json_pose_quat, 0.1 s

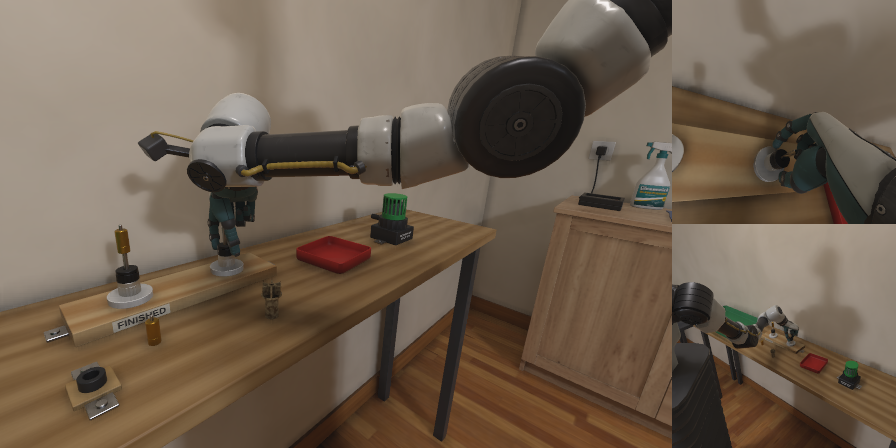R 573 -460 865, 1 1 -100, 44 -90 0, 13, tips 1 27 124, 29 65 125, 7 44 67, -10 41 60, -21 40 54. Base. Camera 359 55 1068, 5 -96 -28, -100 -6 4
{"arm": {"position": [0.573, -0.460, 0.865], "rotation": [0.004, -0.974, -0.228, -0.005], "gripper": 0.013, "thumb": [0.001, 0.027, 0.124], "index": [0.029, 0.065, 0.125], "middle": [0.007, 0.044, 0.067], "ring": [-0.010, 0.041, 0.060], "little": [-0.021, 0.040, 0.054]}, "base": [0.000, 0.000, 0.000]}

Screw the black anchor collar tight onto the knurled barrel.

{"arm": {"position": [0.573, -0.461, 0.865], "gripper": 0.001, "thumb": [0.002, 0.037, 0.123], "index": [0.028, 0.056, 0.124], "middle": [0.007, 0.044, 0.068], "ring": [-0.010, 0.041, 0.062]}}
